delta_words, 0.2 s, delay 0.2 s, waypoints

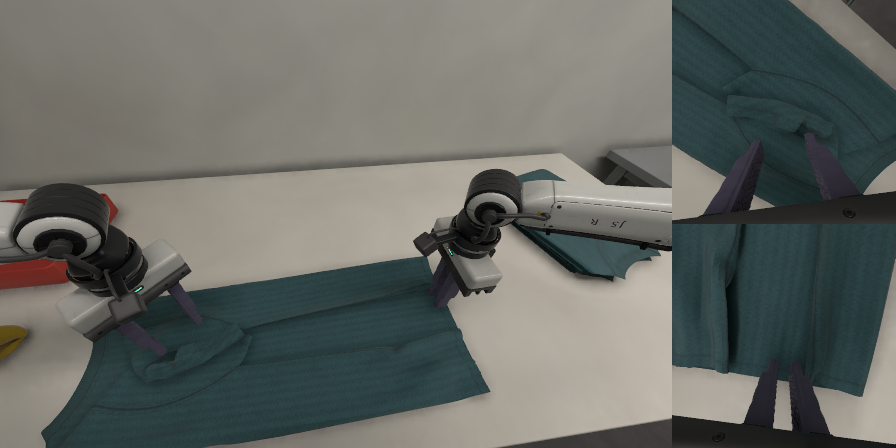R 207 483 275, 0 100 1, -16 -1 99, 15. L -269 445 188, 0 100 0, -60 0 -80, 54. Base. Head 0 45. Camera 1309, 0 71 71, 100 0 0

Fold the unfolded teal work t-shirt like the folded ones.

R left 9 up 25 near 21 tipaway 0 open 15 L right 4 down 4 away 12 cw 16 open 8 B500500500 E500500
